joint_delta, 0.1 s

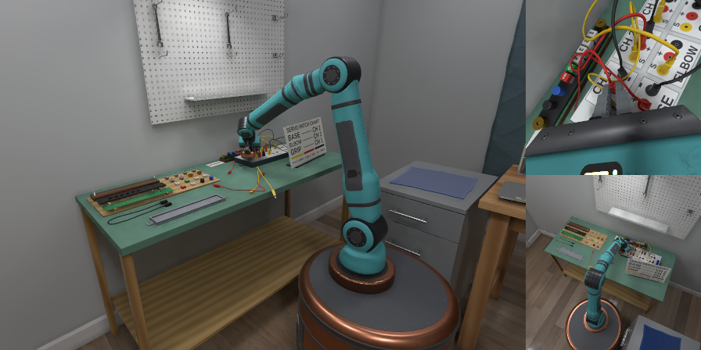R joints -3 10 112 -54 43 -91, 798 -81 805, 44 -53 -73, -77 -64 0, 10. Base. Camera -418 1000 1252, 68 -65 -34, -70 -72 -2

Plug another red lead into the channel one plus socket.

R501501497509501491515 B500500500
